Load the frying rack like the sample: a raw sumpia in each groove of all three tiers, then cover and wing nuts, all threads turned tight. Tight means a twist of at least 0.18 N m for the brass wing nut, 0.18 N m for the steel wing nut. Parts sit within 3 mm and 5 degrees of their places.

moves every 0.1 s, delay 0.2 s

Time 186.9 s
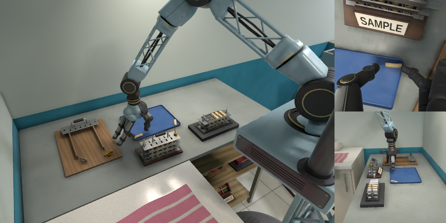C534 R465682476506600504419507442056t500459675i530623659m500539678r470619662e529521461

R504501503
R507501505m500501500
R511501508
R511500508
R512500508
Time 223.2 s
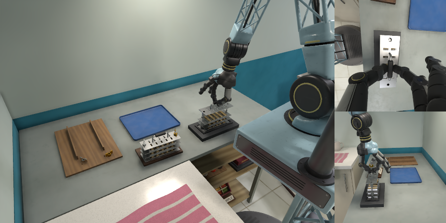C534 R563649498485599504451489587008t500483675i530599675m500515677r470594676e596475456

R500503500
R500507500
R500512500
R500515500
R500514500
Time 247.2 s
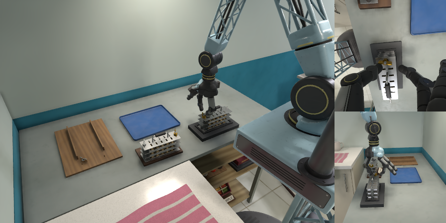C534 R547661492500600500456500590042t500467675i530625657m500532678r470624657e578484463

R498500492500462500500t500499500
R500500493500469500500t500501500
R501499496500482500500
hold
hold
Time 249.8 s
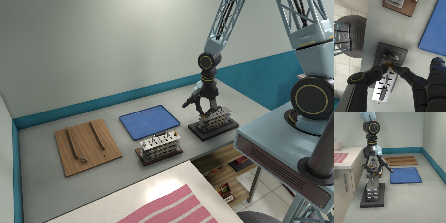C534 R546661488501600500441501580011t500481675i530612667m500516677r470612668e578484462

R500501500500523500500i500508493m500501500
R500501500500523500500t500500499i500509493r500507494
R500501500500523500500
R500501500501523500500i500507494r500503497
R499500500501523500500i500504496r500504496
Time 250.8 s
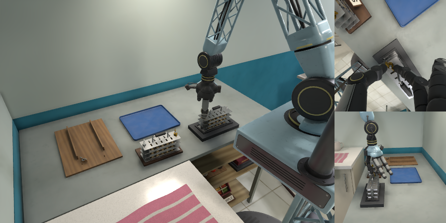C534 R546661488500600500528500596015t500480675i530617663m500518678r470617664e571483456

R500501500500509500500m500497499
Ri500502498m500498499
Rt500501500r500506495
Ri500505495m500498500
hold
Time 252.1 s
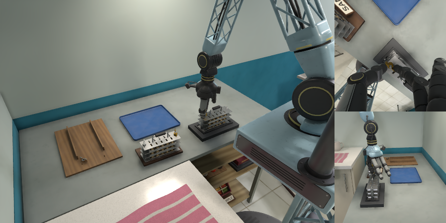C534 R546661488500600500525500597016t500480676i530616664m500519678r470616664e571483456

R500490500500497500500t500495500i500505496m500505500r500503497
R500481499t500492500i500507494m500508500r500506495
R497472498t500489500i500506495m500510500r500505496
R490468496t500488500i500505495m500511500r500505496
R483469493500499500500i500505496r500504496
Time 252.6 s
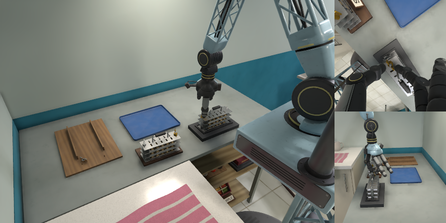C534 R546655488500600500514500599028t500474676i530619662m500525678r470619662e575479451

R473477489500498500500i500505496r500503497
R463486485500497500500r500503497e494498487
R453496481499497499500r500505496
R445503478499496500500
R440507475500496500500r500503497
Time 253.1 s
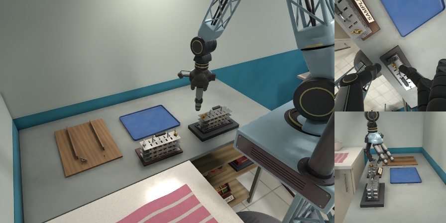C534 R532643482500600500511500599047t500464676i530624658m500534678r470621660e574475441

R439507474500496500500
R439507474500496501500
R439507474500496501500
R439507474500496501500
R439507474500496501500
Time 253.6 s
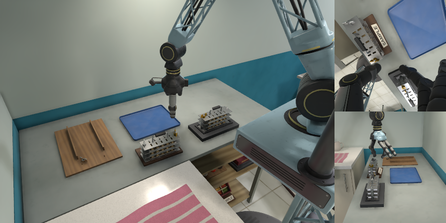C534 R497646467501600500503500600047t500463676i530624657m500534678r470624657e555483436

R440508475500496501500
R440507475500496501500
R439507474500496501500
R439507474500496501500
R439508474500496501500
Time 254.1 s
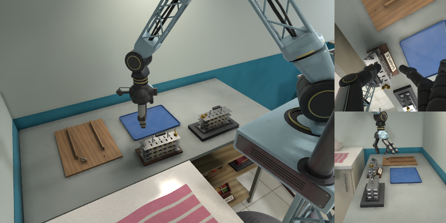C534 R467650454501600500497500600047t500463676i530624657m500534678r470624657e537495430

R439507475500495501500
R439507474500495501500e469533491
R439507474500496501500e470536491
R442509475500496501500e470539489
R446512477501497501500e472541489
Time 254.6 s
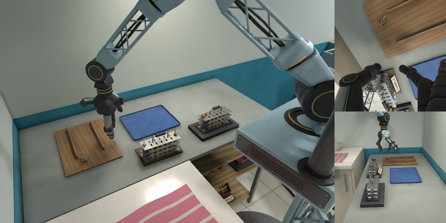C534 R434653440501600500488501599047t500463676i530624657m500534678r470624657e519513424

R455518481500497501500e475540491
R466526486e478539493
R477531491500498502500e483534495
R487532495e487528498
R494528498
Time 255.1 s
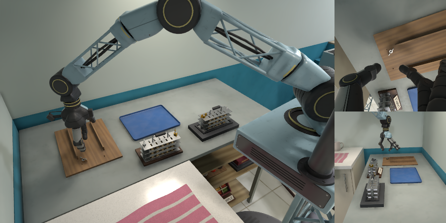C534 R410663430502600500483501599047t500463676i530624657m500534678r470625657e506536419

R499522500
R500516500
R501511500
R501506500
hold
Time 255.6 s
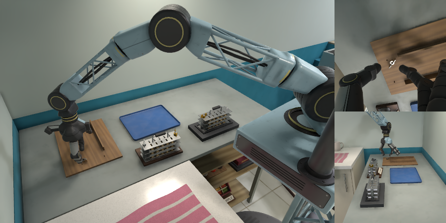C534 R407676428500600500482500598047t500463676i530624657m500534678r470625657e503543419

hold
hold
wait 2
R501500505
R502500510
R505500517500501500500
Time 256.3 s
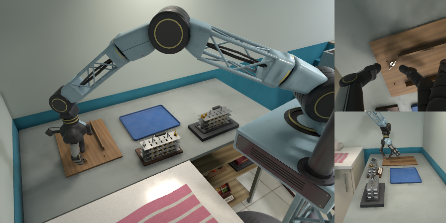C534 R407677429500600500483500598047t500463676i530624657m500534678r470625657e503543419

R507500523
R507500526500501500500
R507502525500502500500
R505506517
R503510510
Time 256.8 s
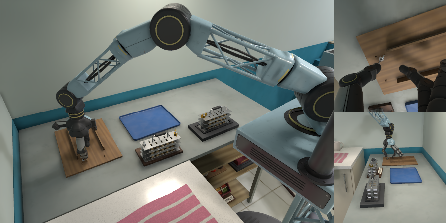C534 R410677441500600500485500599047t500463676i530624657m500534678r470625657e504543426

R501512504
R500512501
R501509500
R501505499
R502502496
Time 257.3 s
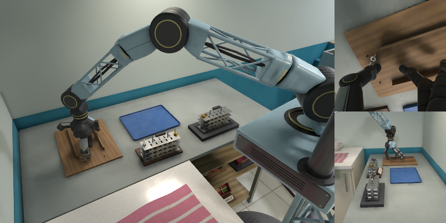C534 R411683443500600500485500599047t500463676i530624657m500534678r470625657e503546427

R503500493
R502499490
R500499488
R498500487
R496500489
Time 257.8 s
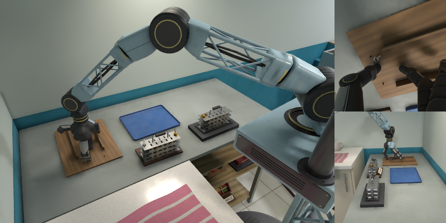C534 R411683438500600500485500599047t500463676i530624657m500534678r470625657e503545425

R496500493
R497499496
R499496498
R500491499
R500486499
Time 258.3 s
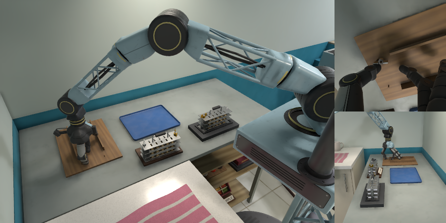C534 R410683435500600500485500599047t500463676i530624657m500534678r470625657e502546423

R499484497
R497487493
R495492488
R495497487
R496500489
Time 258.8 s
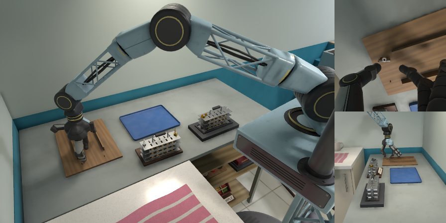C534 R408677431500600500485500599047t500463676i530624657m500534678r470625657e503542421

R497500493
R498500496
hold
hold
R500499500
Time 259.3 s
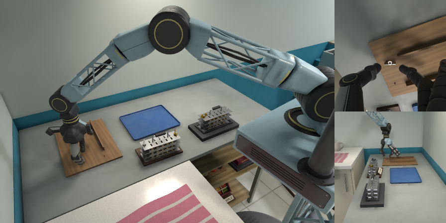C534 R407677429500600500485500599047t500463676i530624657m500534678r470625657e503543419

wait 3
R501501500500498500500
R501503500500496500500
R501507501500495500500
R500512501500496500500
R500514500500498500500
R500512500
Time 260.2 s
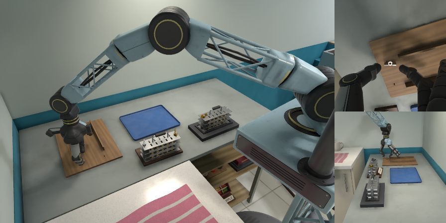C534 R407679429500600500480500598047t500463676i530624657m500534678r470625657e502545419

R501507500
R501504500
hold
hold
hold
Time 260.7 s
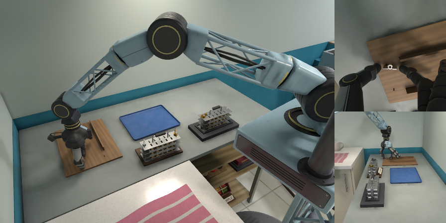C534 R407684429500600500479500598047t500463676i530624657m500534678r470625657e501548419

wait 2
Rt500504500m500496500
Rt500505500m500495500
Rt500505500m500495500
Rt500505500m500495500
Rt500502500m500498500
Rt500505499i500498502m500493498r500497503
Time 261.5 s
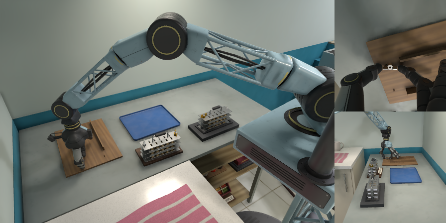C534 R407684429500600500479500598036t500469676i530624657m500529678r470625657e501548419

Rt500507498i500493506m500489497r500493506
Rt500508498m500488497r500493506
R501496500t500508498i500492506r500492506
R501490500i500492506m500489497r500492506
R500480501i500492506r500492506
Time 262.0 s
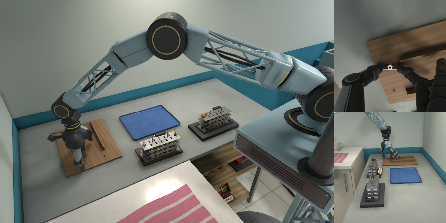C534 R407683429500600500479500598033t500470676i530617663m500527678r470617663e501547419

R500470501i500492505r500492505
R501459501i500492505r500492505
R502450500i500493504r500492505
R506449503500499500500i500492504r500492505
R513455506500497499500
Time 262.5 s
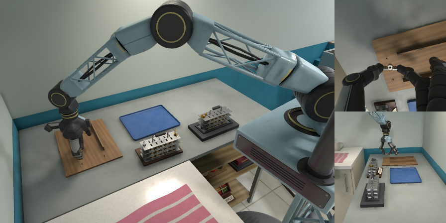C534 R408663429499600500478500598033t500470676i530604672m500527678r470604672e506536419

R523466511500496499500i500494503r500497501e520466511
R533476515499494499500i500494503r500499500e523465515
R543485520499492499500r500499500e526464516
R552493524500490499500r500497501
R557498526500489499500
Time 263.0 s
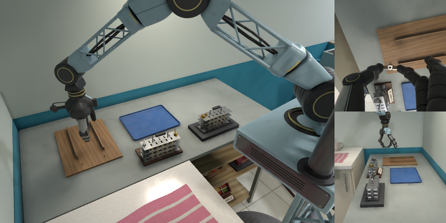C534 R422649436500600500469500595033t500470676i530596676m500527678r470599675e518516424

R560500528499489499500r500496501
R560499528499489499500
R560499527500489499500
R560499527500489499500
R560500527499489499500
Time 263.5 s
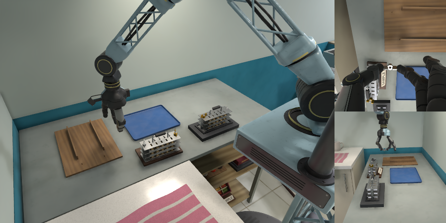C534 R453648450500600500450500587033t500470676i530595676m500527678r470594676e535499434

R560500528499489499500
R560499527500489499500
R560499527500489499500
R560499527500489499500
R559500528499489499500
